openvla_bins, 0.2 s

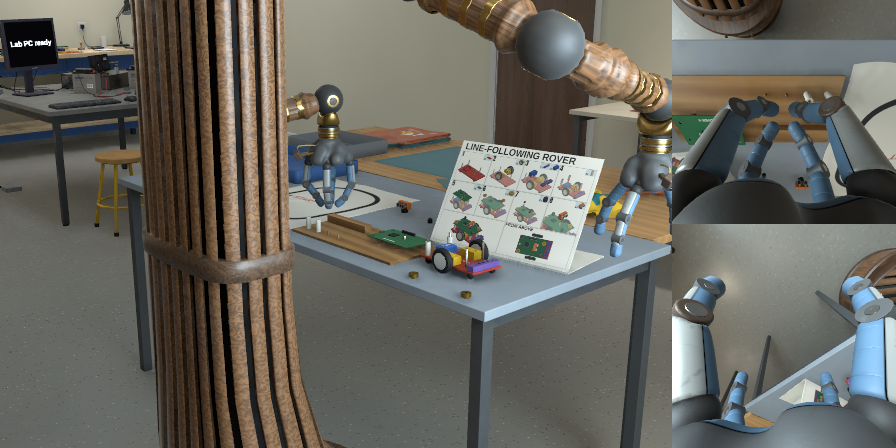R 631 29 1735, 1 96 27, -64 -20 74, 195, tips 0 -110 179, 109 0 179, 0 109 179, -109 0 179. L -18 -65 2391, 1 96 27, -100 -2 10, 27, tips 0 23 179, 23 0 179, 0 -23 179, -23 0 179. Base. Camera 1467, -1 -96 -27

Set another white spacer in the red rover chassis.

128 128 128 128 128 128 255 128 128 128 128 128 128 128 128 128 128 128 128 112 134 150 128 128 128 35 128 128 128 128 128 128 128 128 128 128 128 128 128 128 128
